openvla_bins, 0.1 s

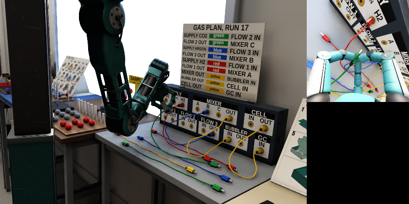R 71 30 1302, 48 65 59, 82 -9 -56, 12, tips 0 -18 137, 9 5 134, -13 8 137. Base. Camera 456, 3 -97 -22

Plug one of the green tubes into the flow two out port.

139 132 132 129 132 130 0 128 129 127 127 127 127 129 128 127 128 128 128
